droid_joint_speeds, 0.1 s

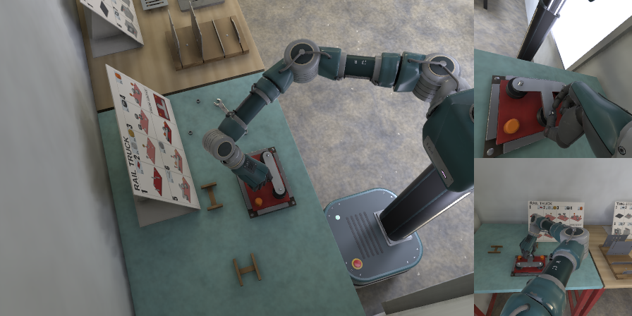R joints 84 34 -100 63 125 -91 -118, 542 -155 51, 1 1 -100, -81 59 0, 7, tips 18 31 106, 18 63 108, 6 43 74, -10 41 66, -21 39 59. Torso joints 725. Base. Camera 730 291 1245, -12 -40 -91, -96 29 0

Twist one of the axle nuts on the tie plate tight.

[0.04, -0.45, -0.13, -0.19, -0.63, -0.74, -1.55, 0.93, 0.000, 0.000, 0.000, 0.000, 0.000, 0.000, 0.000, 0.000, 0.000, 0.000, 0.000, 0.000, 0.000, 0.000, 0.000, -0.001, 0.000, 0.000, 0.00]
